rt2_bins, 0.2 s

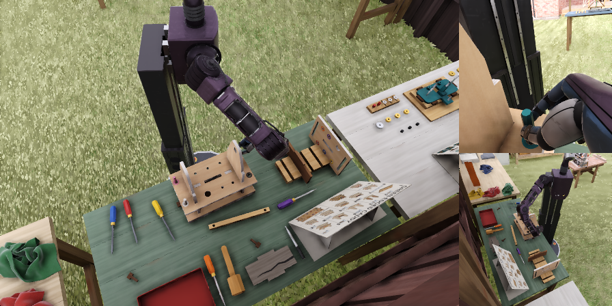R 203 -186 165, -69 -26 -68, -39 92 4, 1, tips 13 31 104, 14 50 105, 5 38 53, -9 36 47, -18 35 43. Base. Camera 112 -837 1300, 3 49 -87, 100 -5 1

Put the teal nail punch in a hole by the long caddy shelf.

0 128 128 125 128 128 128 254 128 128 128 128 128 128 128 128 128 128 128 128 128 128 128 128 128 128
